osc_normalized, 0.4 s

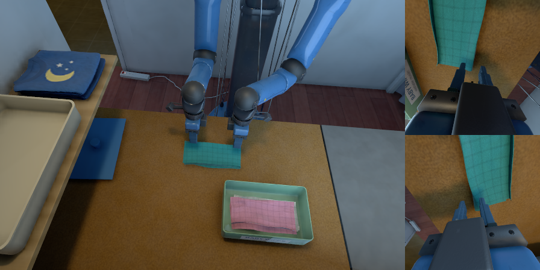R 432 -229 44, 9 1 -100, 100 -3 9, 33. L 437 -62 44, 7 0 -100, -100 3 -7, 33. Base. Camera 969 -162 862, -55 -4 -83, -9 100 2

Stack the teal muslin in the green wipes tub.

[-0.013, -0.013, -0.008, -0.003, 0.015, -0.002, 0.31, -0.008, -0.009, -0.001, 0.001, 0.018, 0.000, 0.29, 0.000, 0.000, 0.000]
